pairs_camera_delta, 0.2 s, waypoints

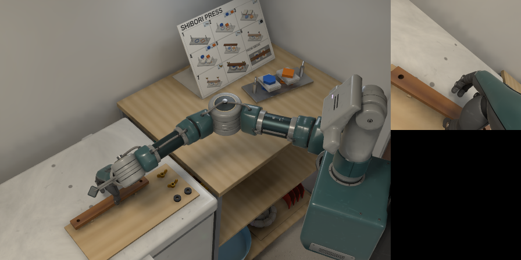R -259 198 1395, -1 72 70, -66 -53 54, 50, tips 15 15 125, 24 79 126, 6 79 125, -10 40 66, -21 39 60. Base. Camera 1179, 0 -71 -70

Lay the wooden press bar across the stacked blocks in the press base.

position x=+0 y=+10 z=+12 rotation rx=+0.0 ry=+0.1 rz=+0.0 grip=+1 thumb thumb_x=+0 thumb_y=+0 thumb_z=+0 index index_x=+0 index_y=+0 index_z=+0 middle middle_x=+0 middle_y=+0 middle_z=+0 ring ring_x=+0 ring_y=+1 ring_z=+0 little little_x=+0 little_y=+0 little_z=+0 | base forward=+0 left=+0 turn_left=+0.0
